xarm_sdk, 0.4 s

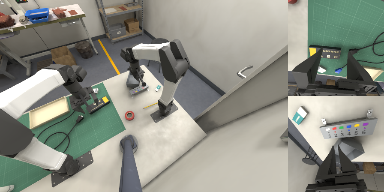R 328 -263 81, 19 -16 -97, 0 99 -16, 12. L 268 102 111, -5 3 -100, -7 100 3, 75. Camera -100 -36 632, 46 -28 -84, -52 -86 0
right.set_servo_cartesian([327.6, -262.8, 81.2, -170.6, 10.7, -178.0])
right.set_gripper_position(136)
left.set_servo_cartesian([268.3, 102.0, 110.7, 178.0, -2.6, -175.8])
left.set_gripper_position(850)

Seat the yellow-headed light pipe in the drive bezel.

right.set_servo_cartesian([343.9, -262.3, 82.1, -174.5, 2.6, -141.8])
left.set_servo_cartesian([268.4, 101.7, 110.6, 177.9, -2.7, -175.9])
